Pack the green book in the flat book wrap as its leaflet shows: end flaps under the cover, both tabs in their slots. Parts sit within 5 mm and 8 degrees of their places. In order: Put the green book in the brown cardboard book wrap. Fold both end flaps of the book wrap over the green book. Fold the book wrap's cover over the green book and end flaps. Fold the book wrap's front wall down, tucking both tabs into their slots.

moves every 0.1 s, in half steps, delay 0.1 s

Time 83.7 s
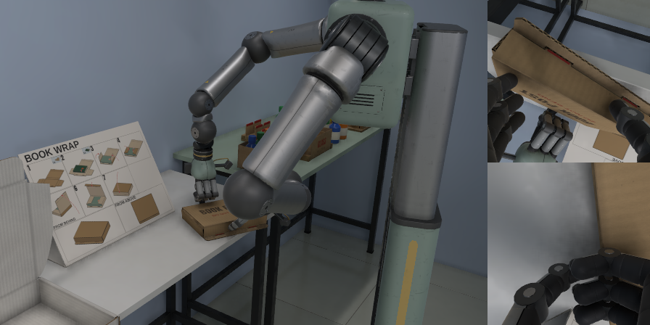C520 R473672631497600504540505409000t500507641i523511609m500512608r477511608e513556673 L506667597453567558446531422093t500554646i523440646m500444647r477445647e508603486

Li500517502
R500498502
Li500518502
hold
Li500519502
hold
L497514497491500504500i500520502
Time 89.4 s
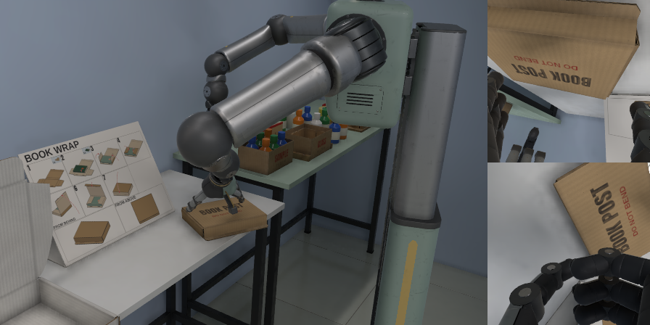C520 R483645638502598479512479403000t500501645i523511609m500512608r477511608e533544697 L484655594490572568409520465126t500576645i523426647m500426647r477426647e487573473

L494546516e495520532
L500536508500502500500
L503528503t500499500r500501500
L504522501m500501500
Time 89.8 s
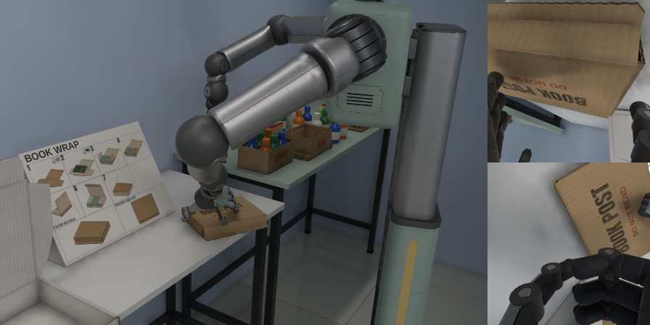C520 R483645639502598479512479403000t500501645i523511609m500512608r477511608e533544697 L482665598494572569407522470126t500576645i523426647m500426647r477426647e486576481

L506518501t500498500i500502500m500502500r500502500
L506510501500502500500t500498501r500501500
L508508500t500492503i500506502m500504501r500504501
L508506500498502500500t500481505i500511504m500509503r500509503
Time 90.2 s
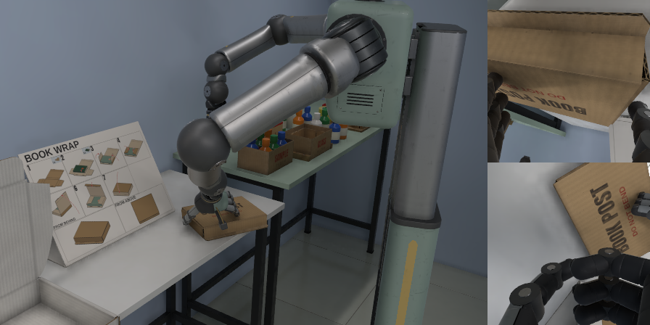C520 R483645638502598479512479403000t500501645i523511609m500512608r477511608e533544697 L482667598496572570407523471126t500574645i523426646m500428647r477428647e486578482

L511506502t500479505i500513504m500511503r500511503
L511506502499502502500t500473504i500517504m500514503r500514503
L511506502t500471503i500520505m500513503r500513503
L508504500t500472502i500522505m500511502r500511502
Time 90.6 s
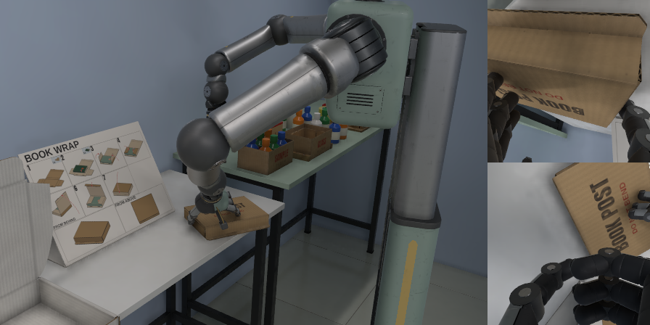C520 R483645638502598479512479403000t500501645i523511609m500512608r477511608e533544697 L483667598497572570407524471102t500560649i523426646m500440650r477440650e486578482

L508504498499500502500t500476500m500507501r500507501
L506504499t500483498i500521504m500503499r500503499
Lt500489498
L503500497t500493498i500517504m500498498r500498498
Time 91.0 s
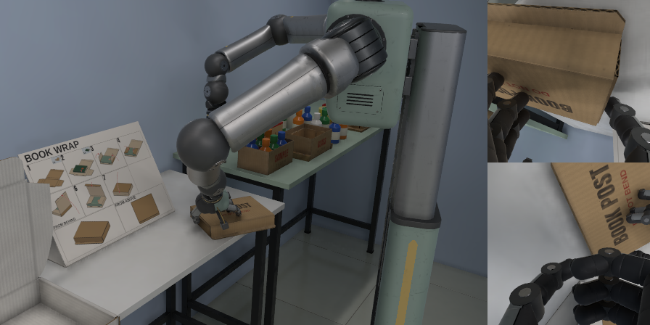C520 R483645638502598479512479403000t500501645i523511609m500512608r477511608e533544697 L483668599498572570408526471081t500547650i523427646m500449651r477449651e486578483

L499490494499500506500t500501499i500515503m500494498r500494498
L493478489499498506500t500511498i500510502m500490498r500491498
L496464484499496506500t500522496i500500499m500485497r500485497
L504454481499494506500t500516496i500499498m500493497r500493497
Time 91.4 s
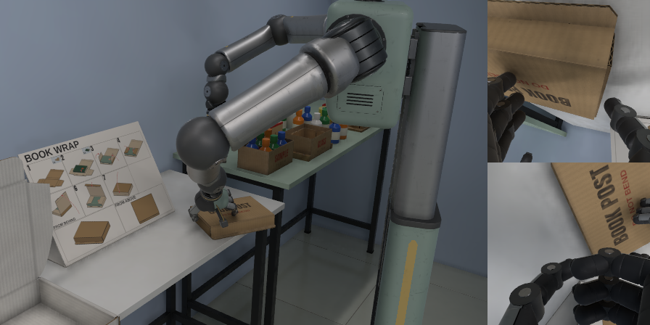C520 R483645639502598479512479403000t500501645i523511609m500512608r477511608e533544697 L483664597496572569408524470091t500551649i523439648m500442649r477443649e486577481

L514442472499492506500t500513497i500496499m500494498r500493498
L520432464499490506500t500504498i500500499m500499499r500499499
L527436458499488506500t500506499i500496500m500496500r500496500e511468452
L531448458499486504500t500501499i500501500m500501500r500501500
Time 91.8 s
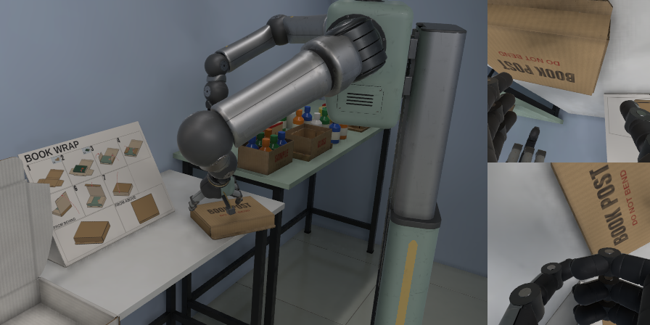C520 R483645638502598479512479403000t500501645i523511609m500512608r477511608e533544697 L485652591488572568409520464112t500565646i523435646m500435647r477435647e488572472

L528464462499488504500t500504499i500497500m500497500r500497500
L522476472499492502500t500506500i500495500m500495500r500495500
L513488485t500510499i500492500m500491499r500491499
Li500490498m500489498r500490498
